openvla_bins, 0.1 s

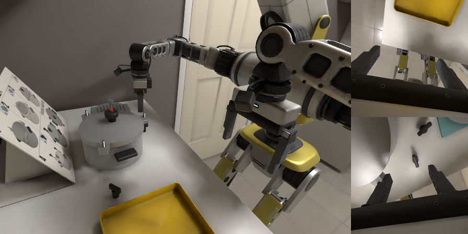R -145 -50 808, -7 87 48, -18 -49 86, 72. L 153 66 411, -8 87 49, -52 -45 72, 110. Base. Camera 501, 7 -87 -49

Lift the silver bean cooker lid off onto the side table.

123 122 112 126 148 140 167 128 128 128 128 128 128 255 128 128 128
